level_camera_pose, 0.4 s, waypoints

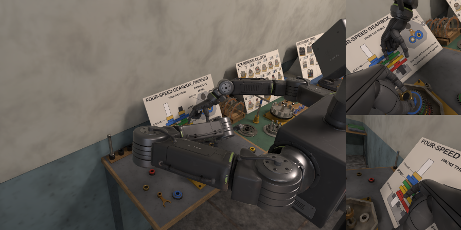R 133 673 906, -8 91 -42, -98 0 19, 48, tips 13 -2 105, 13 81 105, 6 36 62, -9 34 55, -18 33 50. L 181 682 778, 20 97 12, 48 1 -88, 10, tips 14 -23 104, 13 -54 105, 6 -37 53, -9 -36 47, -18 -35 43. Base. Camera 825, 2 57 82, 100 -3 0
R533668477492591458402500519048t500500500i500500500m500500500r500500500l500500500 L545671445520597512548501412010t500500500i500500500m500500500r500500500l500500500 B500500500

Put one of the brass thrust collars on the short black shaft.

R533668477492591459402500519048m500501499 L545674444520597512548501412000t500485495i503515495r500501500
